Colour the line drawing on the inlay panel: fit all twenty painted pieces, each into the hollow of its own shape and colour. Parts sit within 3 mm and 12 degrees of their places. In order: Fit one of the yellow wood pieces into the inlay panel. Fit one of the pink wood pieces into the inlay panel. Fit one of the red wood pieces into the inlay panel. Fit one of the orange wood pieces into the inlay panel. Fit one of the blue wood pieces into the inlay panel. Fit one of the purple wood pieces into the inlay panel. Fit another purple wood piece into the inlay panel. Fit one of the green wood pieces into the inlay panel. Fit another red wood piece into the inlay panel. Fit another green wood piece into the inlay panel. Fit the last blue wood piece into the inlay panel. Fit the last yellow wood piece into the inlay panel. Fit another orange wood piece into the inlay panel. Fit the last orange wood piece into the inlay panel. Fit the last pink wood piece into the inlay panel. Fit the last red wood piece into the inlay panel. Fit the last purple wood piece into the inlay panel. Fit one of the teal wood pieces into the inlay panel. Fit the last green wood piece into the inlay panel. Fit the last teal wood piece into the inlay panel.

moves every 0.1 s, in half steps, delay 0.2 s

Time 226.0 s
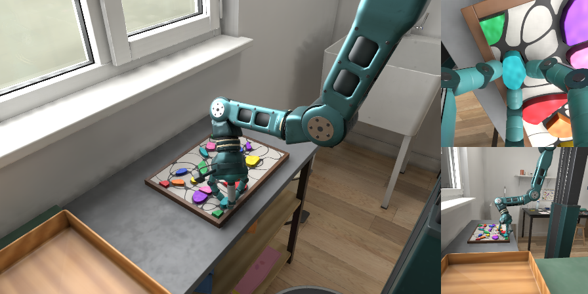C535 R508656417500600499490501599027t500478652i519511653m482510652e557582396

Rt500497500i501501499m498501500
Ri502501500m497501500
Rt500497501i502501500
Rt500497501
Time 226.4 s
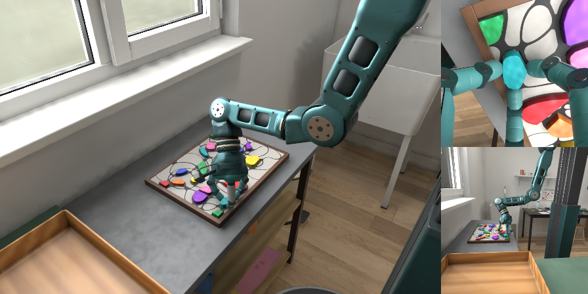C535 R508657417500600499490501599030t500477651i520512652m481511652e557582396

Rt500496502
hold
Rt500495502
R497504500
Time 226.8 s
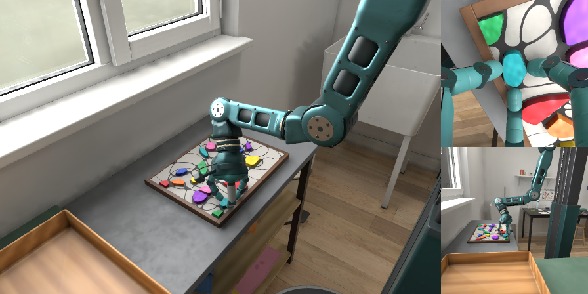C535 R508657417500600499490501599032t500476651i521512652m479512652e557582396

Rt500495502
R496500501t500494502
R487484506504504505500
R474462513507508509500t500495502
R462440517511512517500t500501500i501501500m499501500
R454424516511518520500t500500499i504502500m496502500
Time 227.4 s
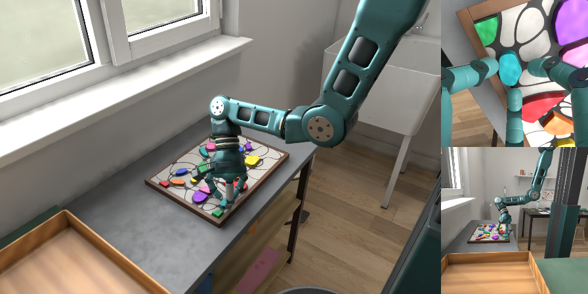C535 R506654418498600501491499600036t500471653i522513653m479512652e557582396

R455416498506522518500t500495499i508505500m491505500
R460420473500522513500t500488500i512507500m487507500
R483446440491518502500t500484500i515509500m485509500
R507474415487512490500t500483500i516509500m484509500
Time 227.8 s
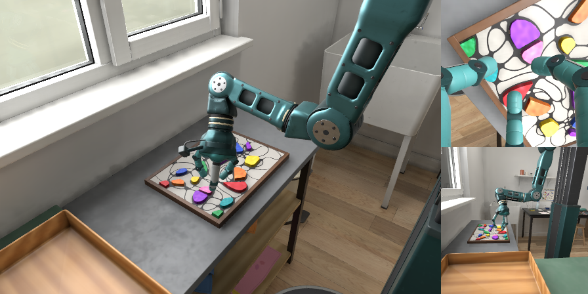C535 R497638419486599508505493600046t500468652i527515653m473515652e559583394

R526494408488506482500t500482500i516509500m484509500
R531504414491504479500t500482500i516509500m484509500
R518506430493508485500t500482500i516509500m484509500
R503504446497512492500t500487500i512507500m488507500
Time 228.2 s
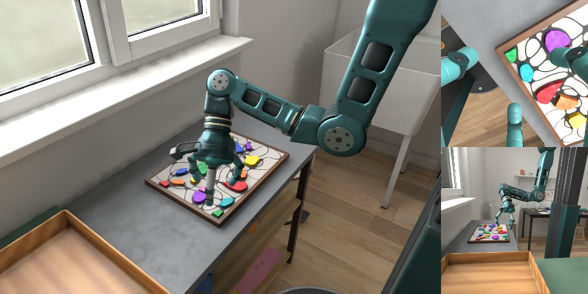C535 R499633402495600502513499599089t500446653i545526653m455526653e563584390

R496500470
hold
hold
hold
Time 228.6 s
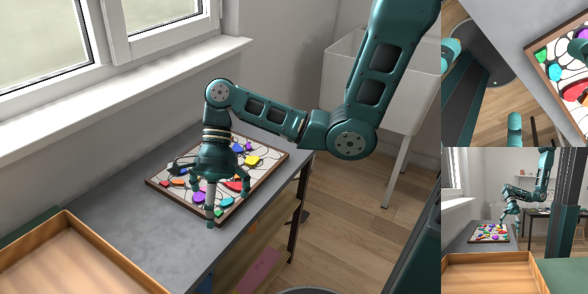C535 R500634392500600500519499598121t500431653i559534653m441534653e565584388

hold
hold
hold
hold
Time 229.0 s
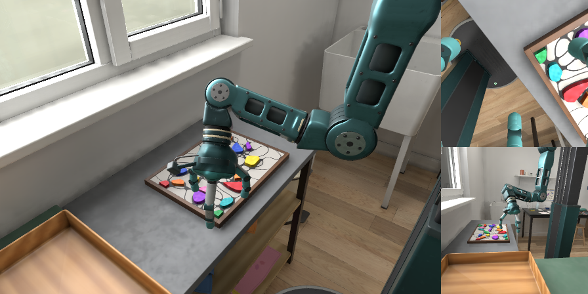C535 R500634392500600500519500598121t500431653i559534653m441534653e565584388

hold
hold
hold
hold
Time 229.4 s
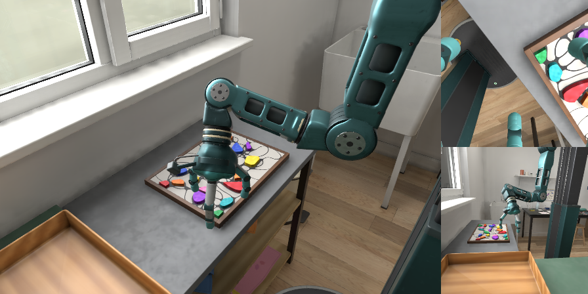C535 R500634392500600500519500598121t500431653i559534653m441534653e565584388

hold
hold
hold
hold
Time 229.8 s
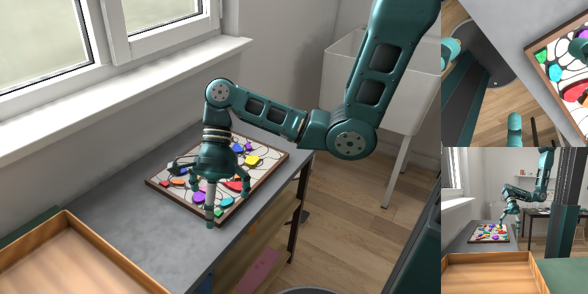C535 R500634392500600500519500598121t500431653i559534653m441534653e565584388

done
